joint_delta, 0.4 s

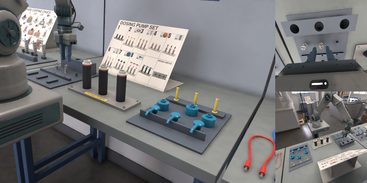R joints -20 37 15 103 -13 41 43, 494 267 74, 0 0 -100, -2 -100 0, 32. Torso joints 562. Base. Camera -199 -610 339, 78 51 -36, 57 -82 8

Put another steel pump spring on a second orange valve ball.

R493513492510490470505500 B500500500
